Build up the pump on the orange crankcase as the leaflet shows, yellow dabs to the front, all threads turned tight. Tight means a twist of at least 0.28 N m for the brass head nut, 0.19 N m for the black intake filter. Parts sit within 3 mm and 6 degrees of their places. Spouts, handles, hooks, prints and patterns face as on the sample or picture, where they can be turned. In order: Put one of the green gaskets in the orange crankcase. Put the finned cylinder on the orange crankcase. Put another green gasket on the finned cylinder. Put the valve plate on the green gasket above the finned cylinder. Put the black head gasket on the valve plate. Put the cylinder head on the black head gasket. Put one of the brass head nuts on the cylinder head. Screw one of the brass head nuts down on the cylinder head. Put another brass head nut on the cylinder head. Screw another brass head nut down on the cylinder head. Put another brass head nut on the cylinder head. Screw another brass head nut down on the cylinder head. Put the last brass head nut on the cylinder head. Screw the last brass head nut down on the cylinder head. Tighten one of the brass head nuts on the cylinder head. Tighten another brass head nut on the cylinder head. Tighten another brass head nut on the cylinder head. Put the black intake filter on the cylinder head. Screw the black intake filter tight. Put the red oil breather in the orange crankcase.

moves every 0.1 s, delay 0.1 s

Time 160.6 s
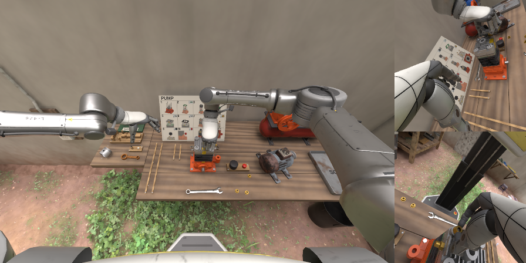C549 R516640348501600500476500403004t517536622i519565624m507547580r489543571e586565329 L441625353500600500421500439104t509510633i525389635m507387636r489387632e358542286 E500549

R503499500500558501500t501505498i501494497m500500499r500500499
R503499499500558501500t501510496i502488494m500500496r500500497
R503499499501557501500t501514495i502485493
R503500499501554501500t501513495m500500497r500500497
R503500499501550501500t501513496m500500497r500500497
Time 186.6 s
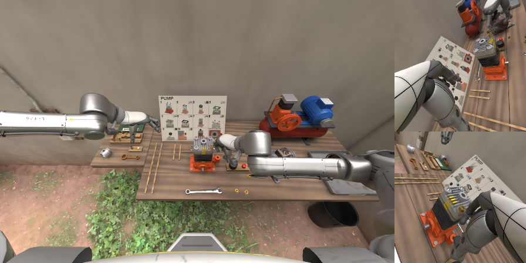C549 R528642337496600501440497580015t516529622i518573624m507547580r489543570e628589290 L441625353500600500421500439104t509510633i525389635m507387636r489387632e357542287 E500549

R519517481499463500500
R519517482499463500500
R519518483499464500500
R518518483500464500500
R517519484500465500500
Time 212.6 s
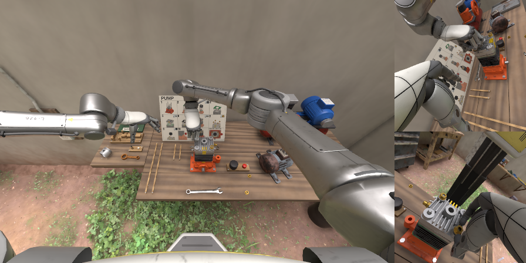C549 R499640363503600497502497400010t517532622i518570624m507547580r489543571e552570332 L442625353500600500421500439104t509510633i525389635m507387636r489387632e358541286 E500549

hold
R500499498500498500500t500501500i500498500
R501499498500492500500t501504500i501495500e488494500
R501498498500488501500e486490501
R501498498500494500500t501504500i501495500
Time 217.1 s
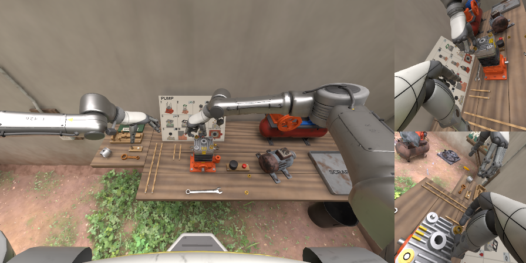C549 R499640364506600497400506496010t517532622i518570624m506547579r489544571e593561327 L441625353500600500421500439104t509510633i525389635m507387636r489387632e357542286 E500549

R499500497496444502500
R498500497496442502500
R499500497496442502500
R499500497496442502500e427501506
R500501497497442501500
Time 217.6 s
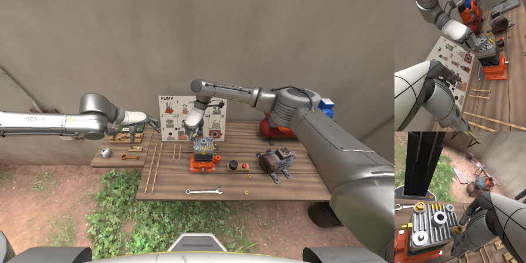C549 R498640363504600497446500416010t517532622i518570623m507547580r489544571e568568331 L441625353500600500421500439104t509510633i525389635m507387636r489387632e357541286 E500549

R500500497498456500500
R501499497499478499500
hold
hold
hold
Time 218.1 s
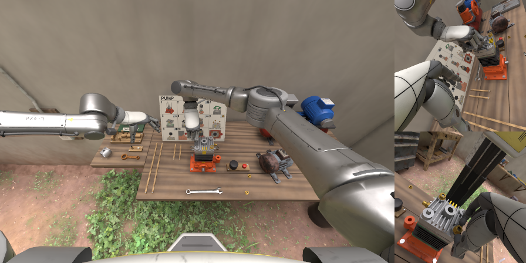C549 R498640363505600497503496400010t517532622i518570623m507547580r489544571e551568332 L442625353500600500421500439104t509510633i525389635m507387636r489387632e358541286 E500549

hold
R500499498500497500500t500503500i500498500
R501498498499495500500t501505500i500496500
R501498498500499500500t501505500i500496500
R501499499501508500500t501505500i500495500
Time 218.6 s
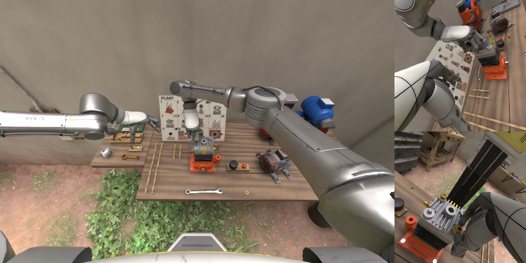C549 R498640363505600496506496400007t517534623i518569624m507547580r489544571e549568332 L441625353500600500421500439104t509510633i525389635m507387636r489387632e357541286 E500549

R502500499502525499500t501505500i501495500e519500501
R503500499502541499500t500500499i501495500
R503499499502550499500t500504498i500497498
R503499499502553499500t501510496i501492496m500500497r500500498e555502496
R503499499503553499500t502516494i502488493r500500497
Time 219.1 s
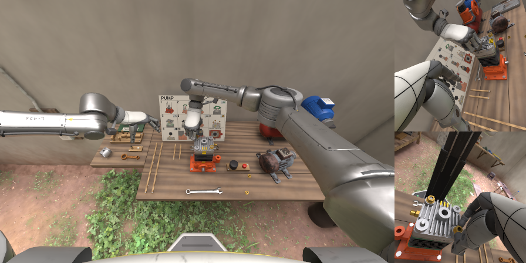C549 R498640363506600497458499409003t517536623i519565624m507547580r489544571e563568332 L442625353500600500421500439104t509510633i525389635m507387636r489387632e358541286 E500549

R502499499503553499500t502517494i503487494m500500496r500500497e556494490
R502499498503552500500t502516494m500500497r500500497
R502499498503552499500t502516494m500500497r500500497e543485490
R503499498503549499500t502516493m500500497r500500497
R502500497503546500500t502516493m500500497r500500497e528495490
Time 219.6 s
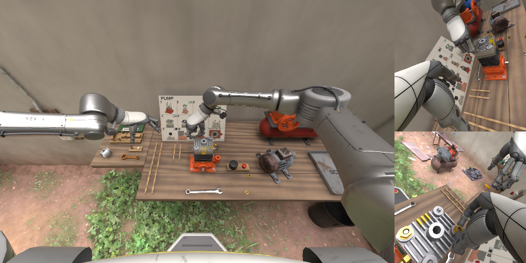C549 R498640364507600496403506478002t517537623i520565624m507547575r489544566e589564328 L441625353500600500421500439104t509510633i525389635m507387636r489387632e357541286 E500549

R501500496503545500500e524521486
R501500496502546500500t502515494i501486493m500500497r500501497e517539484
R501500496503549499500
R500500496503551499500t502515495m500501497r500501498
R499500496504552498500
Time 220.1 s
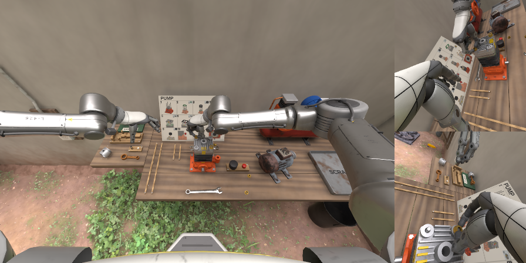C549 R499640364506600495418507557001t518539622i519565624m507547570r489545562e599573321 L441625353500600500421500439104t509510633i525389635m507387636r489387632e357541286 E500549

R499500497503552498500t502514494m500501498r500501499
R499500497503552498500e462530502
R499500497503552498500e457519507
R499499498503538498500
R499499498502518498500
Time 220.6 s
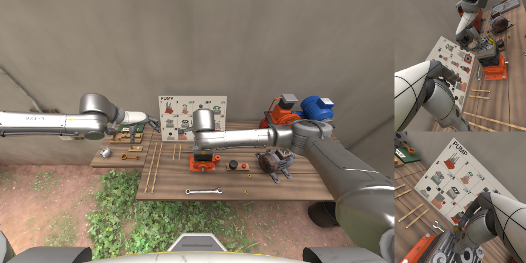C549 R499640363504600496495505600001t518539622i519565624m507548568r489546561e586589320 L441625353500600500421500439104t509510633i525389635m507387636r489387632e357541287 E500549

hold
hold
R499499499499500499500t501513496i502487494
R499499499498499498500t501506498i501494497
R499497499498497498500t500500499i501500500
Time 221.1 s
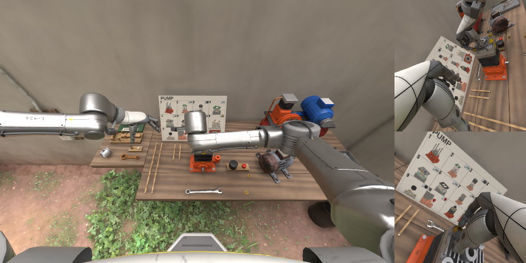C549 R499640363505600496511503599001t518539622i518565624m507548568r489546561e581591321 L441625353500600500421500439104t509510633i525389635m507387636r489387632e357541287 E500549

R499495499499491500500t500499500i500501500
R500495500498473501500e522483501
R501498500497455502500t500499500i500501500e537475499
R503499500496445503500t500498500i500502500
R503499500496443504500t499496500i499504500
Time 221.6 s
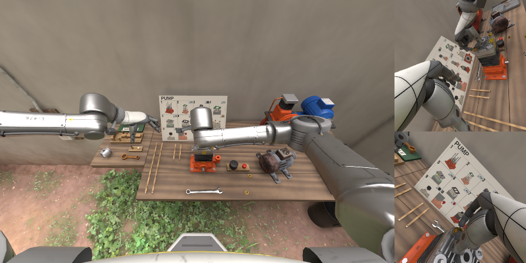C549 R499639363508600495476507597004t517537622i518567624m507548568r489546561e589584322 L441625353500600500421500439104t509510633i525389635m507387636r489387632e358541287 E500549

R501498500496443504500i499503500e523460503
R500498500496444504500t499497500m500499504r500499503
R500498500496448504500t500498500m500499507r500499506
R500498501496453504500m500498508r500499506
R500498501496454504500t500499500m500500507r500499506e477491511
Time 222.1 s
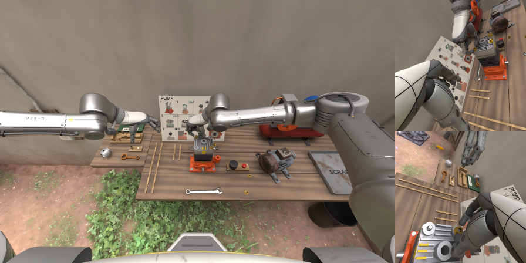C549 R499640363508600495406509534009t517533622i518570624m507547571r489545564e597565324 L441625353500600500421500439104t509510633i525389635m507387636r489387632e357541286 E500549

R499497500496452503500m500500505r500499505
R499498498496449503500
R499499497496446503500m500500502
R499501497495443503500
R498501497495442503500
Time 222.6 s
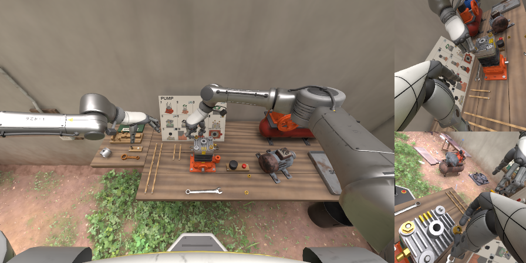C549 R499640364507600496413504451010t517532622i518571624m507546579r489544571e582566329 L441625353500600500421500439104t509510633i525389635m507387636r489387632e357542286 E500549

R498500496495441502500m500501501
R499500496496442502500e427500502
R500500496496449501500e437496498
R501499497498469500500e460499498
R502499498499488499500
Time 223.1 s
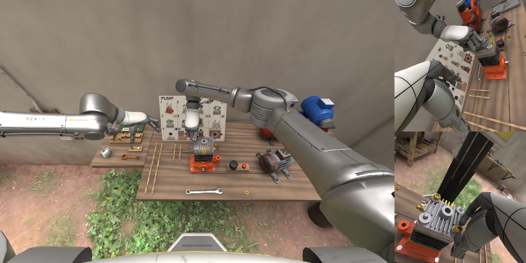C549 R498640363505600495492495400010t517532622i518571624m507547580r489544571e552568332 L441625353500600500421500439104t509510633i525389635m507387636r489387632e358541286 E500549

hold
hold
R501499498500499500500t500502500i500497499
R501499498t501504500i501494499
R501498498501502500500i501494500
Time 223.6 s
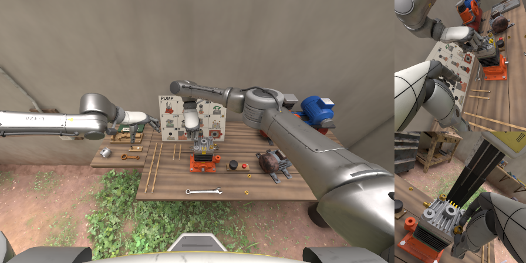C549 R498640363506600495503494400010t517532622i518570624m507547580r489544571e547568331 L441625353500600500421500439104t509510633i525389635m507387636r489387632e357541286 E500549

R502499498501510499500t501504500i501495500
R503499499502528498500t501504500i500498500
R502500499503546498500t501504500i500500499e544501501
R503499500504555498500t500504499i500494498m500500499
R503499499504558498500t501509496i502488495m500500496r500500497
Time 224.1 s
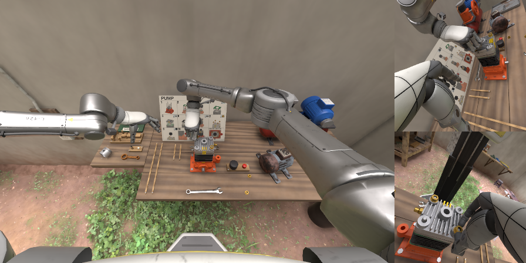C549 R498641363508600495469498405004t517536623i519566624m507547580r489544571e558569332 L442625353500600500421500439104t509510633i525389635m507387636r489387632e358541286 E500549

R503499498504558498500t501514494i503484492e565497490
R503499499504558499500t501514495i503485493m500500497r500500497
R503499499504555499500t501515494m500500497r500500497e548486490
R503499498504551499500t501515494m500500497r500500497
R503499498504547499500t501515494m500500497r500500497e530492490
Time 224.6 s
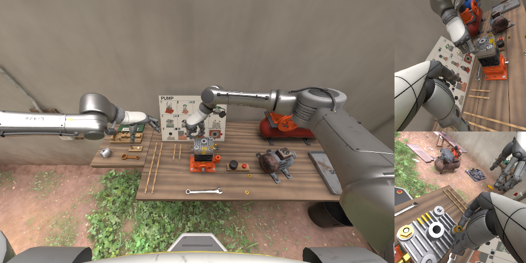C549 R498640364508600495403507475003t517537623i519564623m507547576r489544567e588565328 L441625353500600500421500439104t509510633i525389635m507387636r489387632e357541286 E500549

R503499497503545499500t501515494m500500497r500501497
R502500496503546499500t501515494m500500497r500501497e517527487
R501500495504551498500t501514494i502485493m500500497r500501497
R501500495505555498500t501514495m500500497
R500501496505557498500t501513495m500501497r500501498
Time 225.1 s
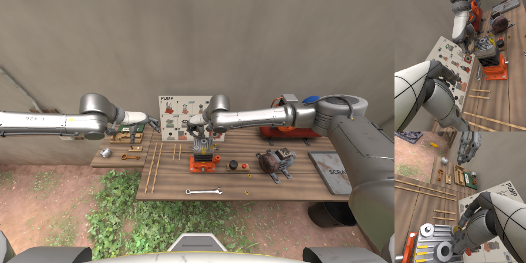C549 R499640364508600494417510556001t518539622i519565624m507547571r489545562e598571322 L441625353500600500421500439104t509510633i525389635m507387636r489387632e357541286 E500549

R500501496504558498500t501512496
R499501497504558497500t501512496i503484492r499501499e457532503
R499501497504551497500t500512496
R499500497503531498500t500512496
R499500498t500512496
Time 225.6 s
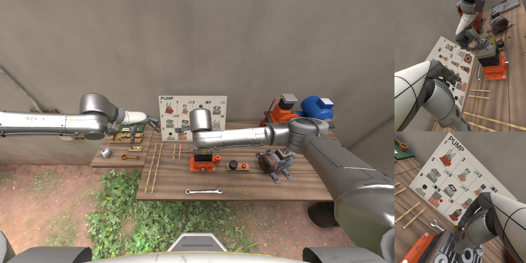C549 R499640363506600495501505600001t518539621i518565625m507548568r489546560e584589321 L441625353500600500421500439104t509510633i525389635m507387636r489387632e357542287 E500549

Rt500512496
Rt500512496
R499500499500500499500t500508498i502489495
R499500499499500498500t500502499i500497499
R499500499499499498500t500499500i500501500
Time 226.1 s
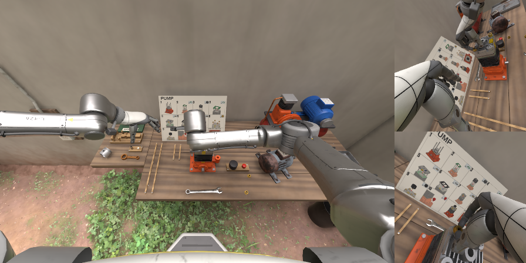C549 R499640363506600495511504599001t518539621i518565625m507548568r488546560e581590321 L441625353500600500421500439104t509510633i525389635m507387636r489387632e357542287 E500549

R499498499499496499500
R500496498499488501500t500499500i500501500
R501496499497470502500i500501500e526482501
R502498500496453503500t499497500i499504500e538474499
R502498500495444504500t499496500i499505499m500499505r500498504
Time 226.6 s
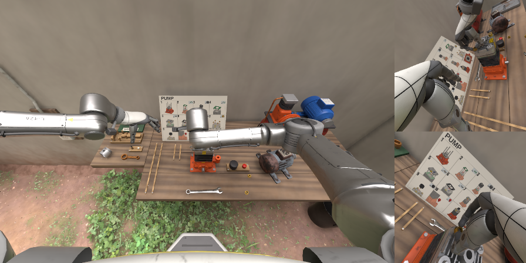C549 R499640363508599494491507599004t517537622i518567625m507548568r488546560e585587322 L441625353500600500421500439104t509510633i525389635m507387636r489387632e358541286 E500549

R502498500495442504500i500503499m500498508r500499506
R501498500495443505500t499497501m500498508r501499506
R500499500495446505500m500500507r501499506
R500499501495450505500i500499500r500499505
R501498502496452504500m500501503r500499504
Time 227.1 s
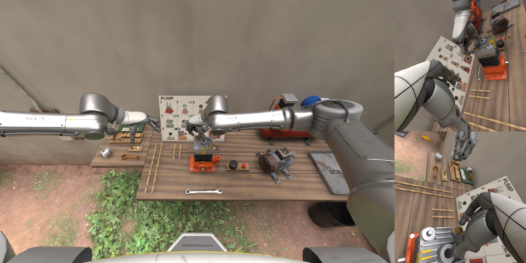C549 R499640363510599494413512547010t517532622i518571624m507546577r489544567e597570323 L441625353500600500421500439104t509510633i525389635m507387636r489387632e357541287 E500549

R500497501496452504500
R499497499495450504500
R498498497494447504500
R499500497494444504500
R499500497495443504500
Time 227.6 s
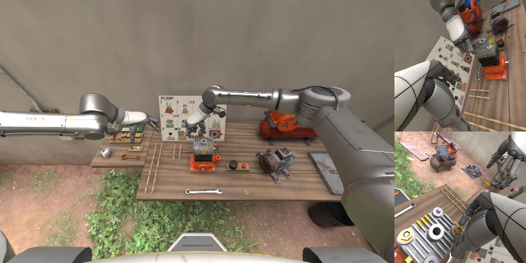C549 R499640364509599495407506463010t517532623i518570624m507547580r489543571e584565329 L441625353500600500421500439104t509510633i525389635m507387636r489387632e357541286 E500549

R499500497495442503500e428505508
R499501497495442503500
R499501497495442502500
R500500496496454501500
R501498497498475500500
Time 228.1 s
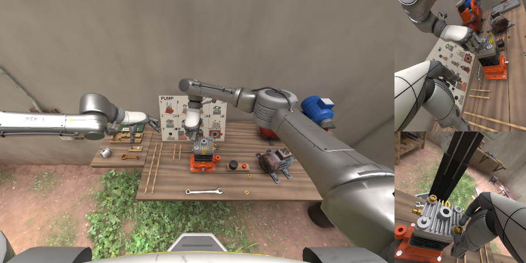C549 R498641363506600494481496402010t517532623i518570624m507547580r489543571e553569332 L441625353500600500421500439104t509510633i525389635m507387636r489387632e357541286 E500549

Re485497499
hold
hold
hold
R500499498499496500500t501504500i501496500
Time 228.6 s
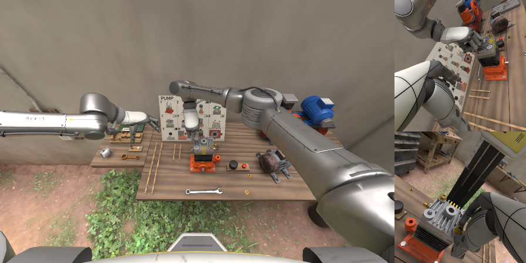C549 R498641363507600494503494400010t517532623i518570624m507547580r489543571e546568331 L441625353500600500421500439104t509510633i525389635m507387636r489387632e357541286 E500549

R501499497499494500500t501505500i501494500e486497499
R501499497500498500500t501506500
R502498498501508499500t501506500i500494500e501494501
R502499499502525498500t500501499i500498499
R502499499504541498500t501506498i501494497m500500499r500500499e538497504
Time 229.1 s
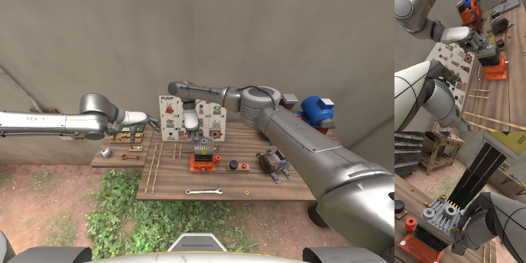C549 R498641363508599494503493400003t517537623i519565625m507547580r489543571e546567332 L441625353500600500421500439104t509510633i525389635m507387636r489387632e358541286 E500549

R503499500504551498500t501511496i502489494m500500497r500500497
R504498500504553498500t502516494i503485492m500500496
R503498499504553498500t501515494r500500497
R503499499505553497500t502516494m500500497r500500497
R503499498504552497500t502516493m500500497r500500497
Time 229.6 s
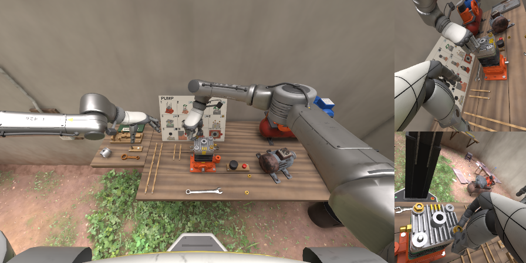C549 R498641363509599494429502429002t517537623i520564623m507547576r489544568e571565332 L441625353500600500421500439104t509510633i525389635m507387636r489387632e357541286 E500549

R504499498504552498500t502516493m500500497r500500497e543480492
R504499498504549498500t502516493i501486494m500500497r500501497e534474493
R504499497504544498500t502516493m500500497r500501497e523479495
R503499496504542498500t502515494i502487495m500500497r500501497e524508490
R502499496504543498500t501515494m500501497r500501498e521533487
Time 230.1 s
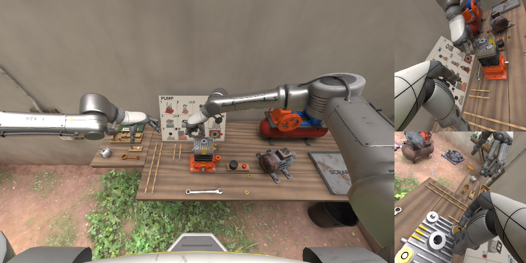C549 R499641364509599493401509508002t517537623i519564623m507547571r489544563e591555328 L441625353500600500421500439104t509510633i525389635m507387636r489387632e357541286 E500549

R502500496504547498500t502515494i503486494r500501499e513544487
R501500495504550497500t502515493i502485492r500502499e501544490
R500501495505551497500t501515494i501484492e488540495
R499501496505552497500t501513495i501485492
R499501497505552497500t501508498i502488495r500500501
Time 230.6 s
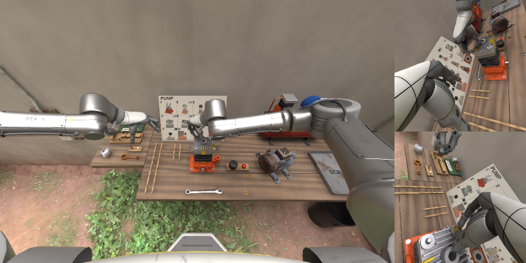C549 R499640363508599493439510579001t518539621i519565625m507548568r489547560e596573323 L441625353500600500421500439104t509510633i525389635m507387636r489387632e357541286 E500549

R499501497504553496500t500505499i502491496m500500501r500499502e458524506
R499501498503543497500t500504499i502493496m500499503r500498503e461511508
R499501498502524498500t500504499m500499504r500498504
Rt500504499i501493497m500499504
Rt500506499m500500503
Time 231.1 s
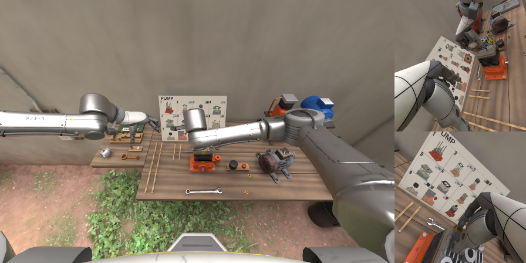C549 R499640363507600493510506599002t518538622i519565624m507547571r489545564e581582325 L441625353500600500421500439104t509510633i525389635m507387636r489387632e357541287 E500549

Rt500506498i501492496
R500500499500500499500t500503499i501495498m500501500
Rt500501500i500499500m500500499
R499499499500499499500t500499500i500501500
R500497498500496500500t500499500
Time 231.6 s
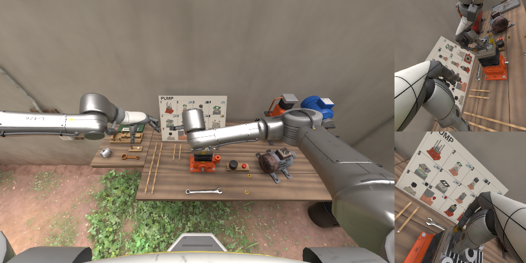C549 R499640363508599493511506599002t518538622i519565624m507548573r489544565e580582325 L441625353500600500421500439104t509510633i525389635m507387636r489387632e357541287 E500549

R500496499499486501500t500499500i500501500
R501496500497469502500t500499500i500501500
R502498500496455503500t499496500i500504499e535479496
R503498499495449504500m500500501r500500501
R502498500495448505500t499496500i499503499m500500504r500499503e528470498
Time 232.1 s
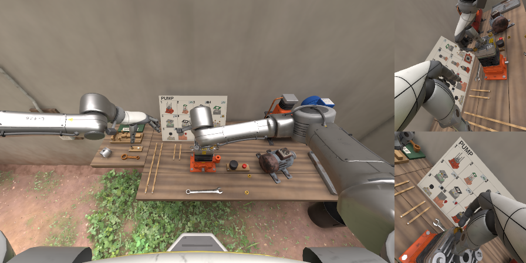C549 R499640363510599493473509596006t517536622i519568624m507547573r489544565e589577324 L441625353500600500421500439104t509510633i525389635m507387636r489387632e357541286 E500549

R501498500495448505500i499500500m500500505r500499504
R500498501495450505500m500500505r500499504
R500498500496454505500r500500503
R501498501496457504500m500500502
R501498501496458504500
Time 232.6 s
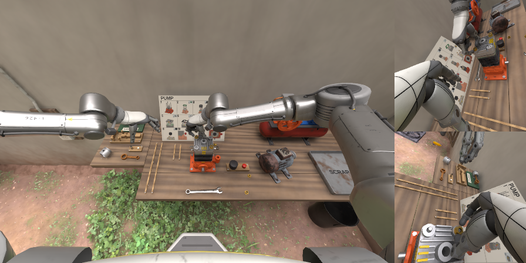C549 R499640363510599493409512539010t517532622i518570624m507547579r489543570e596560326 L441625353500600500421500439104t509510633i525389635m507387636r489387632e357541286 E500549

R499497500496457504500
R498498498495454504500
R498498497495451504500
R499499497495449504500
R499500498495448503500e441515508
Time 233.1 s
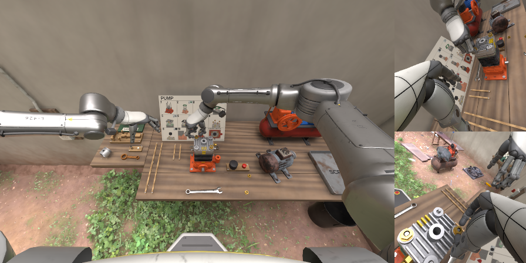C549 R499640364509599494407506463010t517532622i518570624m507547580r489544571e583561330 L441625353500600500421500439104t509510633i525389635m507387636r489387632e357541286 E500549

R499501497495447503500
R499500497495447502500
R500500497495448502500e430505499
R500500497495450502500
R501500497497466501500
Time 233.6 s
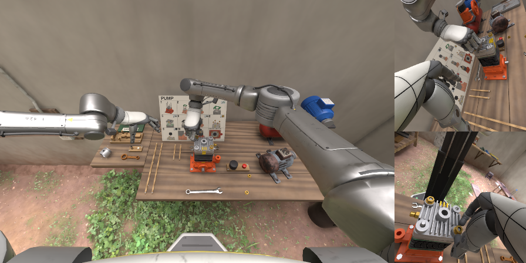C549 R498641363507600494473496404010t517532622i518570624m507547580r489544571e555567332 L441625353500600500421500439104t509510633i525389635m507387636r489387632e357541286 E500549

hold
R503498498500497499500
hold
R501499498i500498500
R500499498500499500500t501504501i501495500
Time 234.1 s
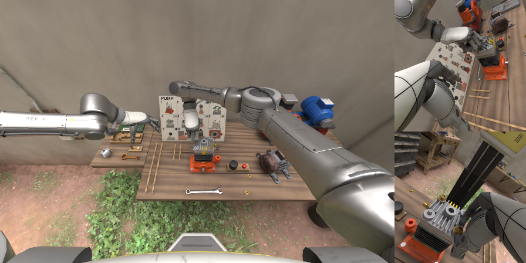C549 R498641363508599493503493400010t517532622i518570624m507547580r489544571e545568331 L441625353500600500421500439104t509510633i525389635m507387636r489387632e357542286 E500549

R501499498500498500500i501495500
R502499498500502500500t501504500i501494500
R502499498501508499500t501506500i500499500
R502499499503524499500e520498503
R502499499504540498500t500502499i500497498
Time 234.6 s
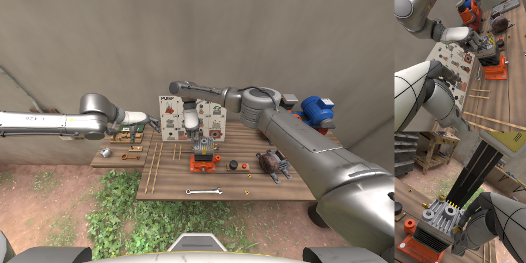C549 R498641363509599493499493400003t517536622i519565625m507547580r489544571e546568331 L441625353500600500421500439104t509510633i525389635m507387636r489387632e358542287 E500549

R503499499504549497500t500506497i501490496m500500499r500500499e553498501
R503499499504552497500t501511495i503485493m500500496r500500497
R503498499504552498500t501515494i503484493e558493496
R503498499505552498500t501514494i502486494m500500497r500500497
R504498499505552498500t501516493i502485493m500500497r500500497
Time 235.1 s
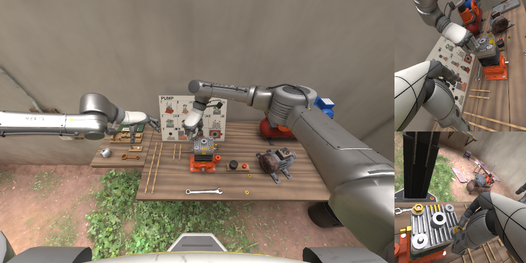C549 R498641363510599493428502431002t517537623i519564623m507547576r489544568e572565332 L441625353500600500421500439104t509510633i525389635m507387636r489387632e357541286 E500549

R504499499505552497500t502516493m500500497r500500497e542478492
R504499499504549497500t501515494i502487494m500500497r500500497
R504499498504544498500t501512495i502490496m500500497r500501497e522479495
R504499497504542498500t501508497i501493498e520498493
R503499496504541498500t501506497i501495499m500501500r500501500e518518491
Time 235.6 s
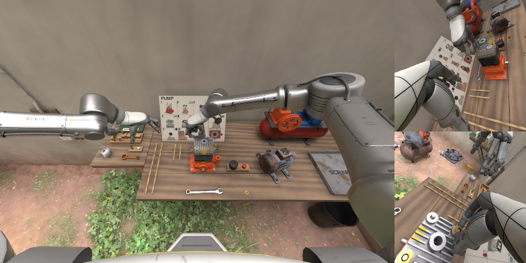C549 R499641364509599493401510510003t517536623i519563623m507547572r489544564e591555328 L441625353500600500421500439104t509510633i525389635m507387636r489387632e357542286 E500549

R502500496504543497500t501507497i501493497m500500502r500500502
R502501496504547497500t501507497
R501501497505550497500i501491496
R501501497505552497500t501507498
R501501497505552496500e469528504
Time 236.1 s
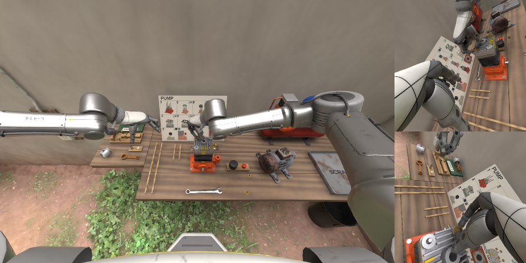C549 R499640363508599493438511578002t518538622i518565624m507547573r489545565e595568324 L441625353500600500421500439104t509510633i525389635m507387636r489387632e357541286 E500549

R501501497505552496500t500508498i502489496m500500499r500500499
R500501497504544496500t500509497i502488495
R500500497503526497500t500509497m500501499r500501499
Rt501510497i503487494m500501499r500501499
Rt501511496i503486493m500501498r500501499
